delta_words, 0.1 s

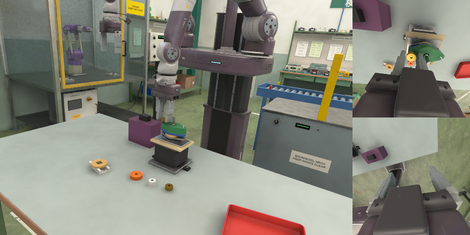R -296 68 1122, -1 100 1, -77 -1 63, 94. L -24 268 805, 0 100 0, 78 0 -63, 31. Base. Camera 438, 2 31 95, 100 -7 0

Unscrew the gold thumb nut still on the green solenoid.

R right 0 L down 1 cw 14 B500500500
